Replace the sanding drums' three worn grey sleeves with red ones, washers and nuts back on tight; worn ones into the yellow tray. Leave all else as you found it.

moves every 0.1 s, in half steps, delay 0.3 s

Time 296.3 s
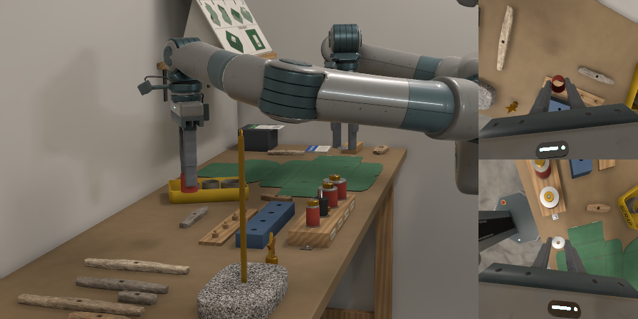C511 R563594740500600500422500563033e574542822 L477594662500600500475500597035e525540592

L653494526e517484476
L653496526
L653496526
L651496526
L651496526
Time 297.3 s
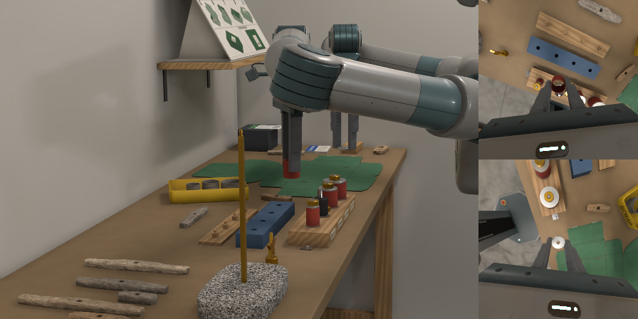C511 R563594740500600500422500563033e574542822 L532592671499600500475500597035e529533587

L526552505
L514546502
L506530500
L504516500
hold
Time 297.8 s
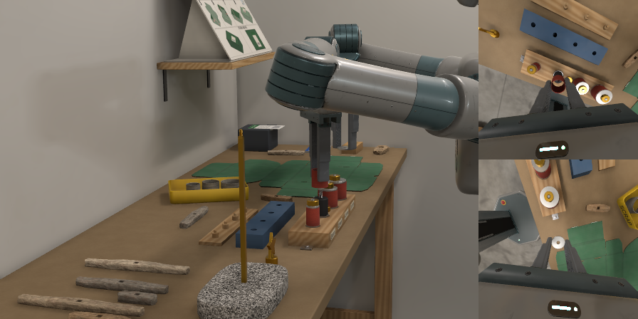C511 R563594740500600500422500563033e574542822 L542599673500600500475500597035e528535590

hold
hold
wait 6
L502500504490500498500
L502502506480500495500e476484553
L502504508474500493500
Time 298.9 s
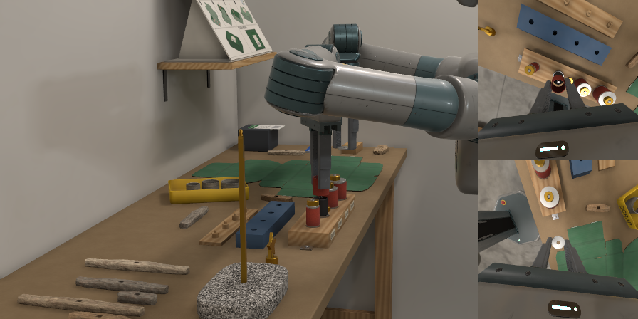C511 R563594740500600500422500563033e574542822 L542602673500600500475500597035e527537590

L502506506474500495500
L502508504
L502508500
L502506498500500500500
L504506496504500500500
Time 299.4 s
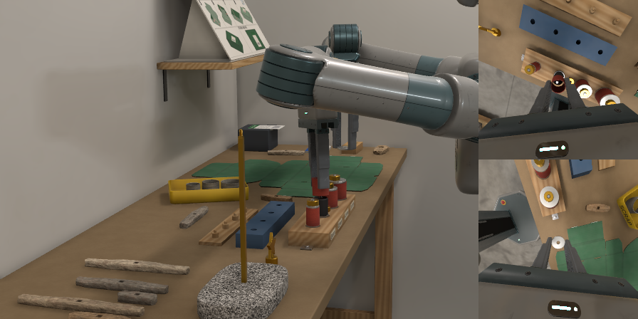C511 R563594740500600500422500563033e574542822 L542603674503599488475513596035e523535598

L504504496512500502500
L504504496518500505500
L504504496522500507500
L502506496522500507500
hold
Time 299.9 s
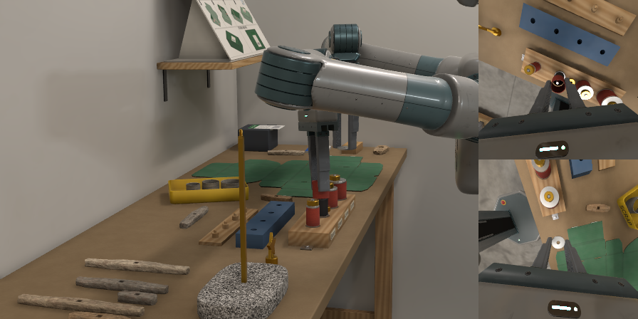C511 R563594740500600500422500563033e574542822 L542605673503599490475510596035e523536597

hold
hold
hold
hold
hold
